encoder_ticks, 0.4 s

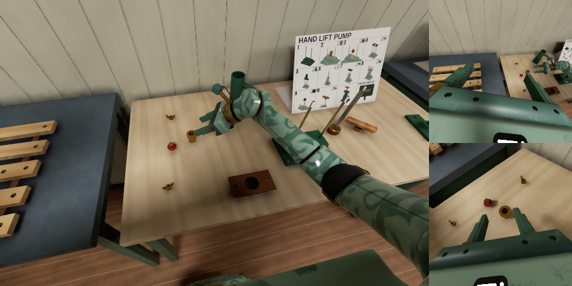R joints 44 19 -34 80 -134 70 -60, 597 -63 105, 34 70 -63, 89 -45 -1, 56. L joints 20 68 57 138 -125 120 -23, 348 381 509, 86 -23 -45, -30 -95 -9, 110. Torso joints 315. Base. Head -12 52. Camera 148 -15 584, 60 -13 -79, -21 -98 0
2545,2268,1659,2954,528,2848,1366,56,2280,2817,2698,3617,623,3413,1791,110,315,0,0,2048,1911,2640

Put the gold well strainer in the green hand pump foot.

2543,2257,1657,2939,511,2827,1379,56,2279,2816,2698,3617,623,3413,1790,110,315,0,0,2048,1911,2640
